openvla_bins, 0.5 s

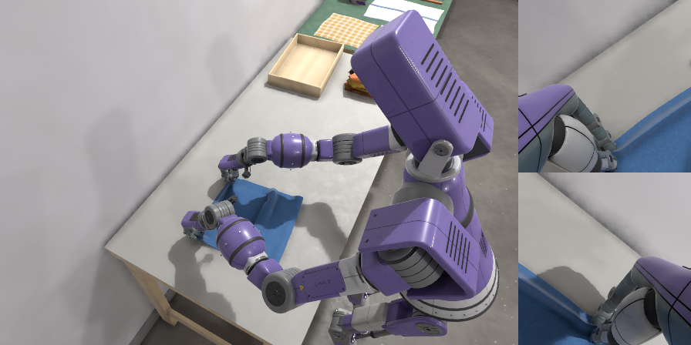R -108 27 1356, 0 62 78, -92 -32 25, 0, tips 15 38 125, 21 53 126, 4 48 126, -13 47 121. L -201 198 1220, 0 63 78, 91 31 -26, 0, tips 15 -38 125, 21 -52 126, 3 -50 125, -13 -47 122. Base. Camera 1091, 0 -63 -78

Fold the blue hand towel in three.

129 118 114 123 136 122 0 128 129 128 128 128 128 128 128 128 128 128 128 129 118 115 124 136 122 0 128 127 128 128 129 128 128 129 128 128 128 128 128 128 128
